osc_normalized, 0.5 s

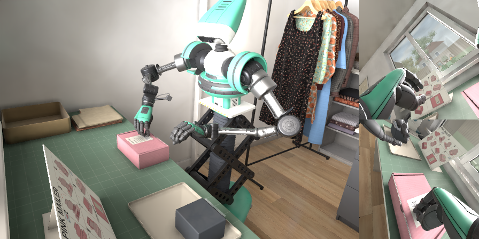R 475 -3 848, -2 -3 -100, 73 69 -4, 0, tips 10 42 120, 22 47 125, 3 50 126, -13 51 122, -27 53 109. L 455 223 914, 90 11 -42, -42 -5 -91, 14, tips 15 -32 124, 21 -61 125, 4 -61 125, -12 -61 122, -27 -64 109. Base. Camera 991 1095 1440, -50 -77 -39, -85 53 3

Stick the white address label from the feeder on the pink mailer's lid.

[-0.026, -0.001, 0.000, 0.001, 0.000, 0.005, 1.00, -0.002, 0.007, 0.004, -0.009, -0.002, -0.001, 0.000, 0.000, 0.000, 0.000, 0.000, 0.000, 0.000, 0.000, 0.000, 0.017, 0.039, 0.010, 0.000, 0.000, 0.000, 0.69, 0.000, 0.000, 0.000, 0.000, 0.000, 0.000, 0.000, 0.000, 0.000, 0.000, 0.000, 0.000, 0.000, 0.000, 0.000, 0.000, 0.000, 0.000]
